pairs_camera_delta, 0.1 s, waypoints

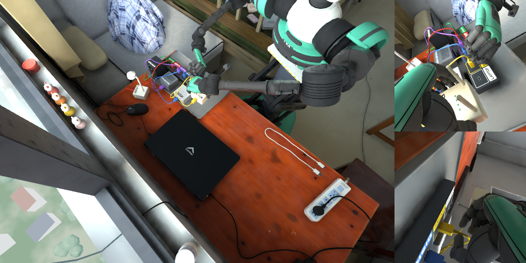R -32 -273 1011, -61 78 14, 72 62 -33, 3, tips 17 33 106, 18 61 108, 6 43 74, -10 40 66, -21 40 59. L 21 -186 925, 15 29 94, 72 62 -31, 63, tips 15 -8 124, 21 -86 125, 4 -86 125, -12 -85 122, -27 -85 110. Base. Camera 878, -3 -41 -91

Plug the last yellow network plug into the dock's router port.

R: position x=-4 y=-24 z=+8 grip=-1 thumb thumb_x=+0 thumb_y=+0 thumb_z=+0 index index_x=+0 index_y=+0 index_z=+0 middle middle_x=+0 middle_y=+0 middle_z=+0 little little_x=+0 little_y=+0 little_z=+0 | L: position x=+0 y=+0 z=+0 rotation rx=+0.0 ry=+0.1 rz=+0.4 grip=-14 thumb thumb_x=+3 thumb_y=-60 thumb_z=-23 index index_x=+0 index_y=+35 index_z=-7 middle middle_x=+1 middle_y=+18 middle_z=-4 ring ring_x=+2 ring_y=+9 ring_z=+0 little little_x=+0 little_y=+1 little_z=+0 | base forward=+0 left=+0 turn_left=+0.0
